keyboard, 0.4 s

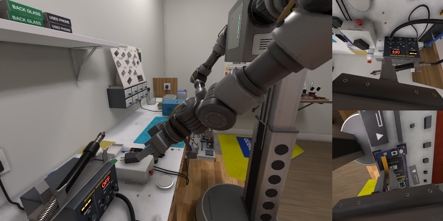R 286 488 946, 0 100 0, -97 0 24, 10. L -83 269 399, -73 66 17, -34 -13 -93, 0. Base. Camera 528, -1 30 95, 100 3 0

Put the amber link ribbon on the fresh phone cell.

R> f6 x3
